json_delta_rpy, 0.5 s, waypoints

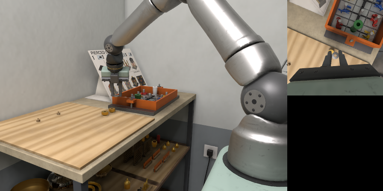R 622 -256 95, 16 -30 -94, -88 -48 0, 22. Base. Camera 52 559 328, 46 -86 -24, -88 -47 1

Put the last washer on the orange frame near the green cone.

{"arm": {"position": {"x": -42.6, "y": -55.5, "z": 6.0}, "rotation": {"roll": -0.1, "pitch": -0.1, "yaw": -2.3}, "grip": 0.00}, "base": {"forward": -0.1, "left": 0.0, "turn_left": 0.0}}
